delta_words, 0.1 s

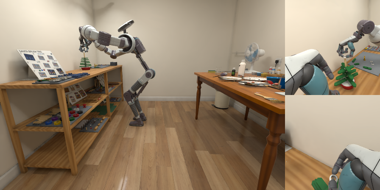R -853 -52 2200, 4 93 -37, -99 0 -12, 8, tips 24 36 133, 27 75 135, 9 55 82. L -722 -122 1939, 5 87 49, 81 25 -53, 19, tips 22 -30 153, 23 -85 154, 9 -55 93. Base. Camera 1020, 0 27 96, 100 2 0

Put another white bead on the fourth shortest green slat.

R down 13 away 1 tipaway 0 close 8t500504498i500498500m500500501 L right 0 close 1t500500500i500500500m500500500 B500500500
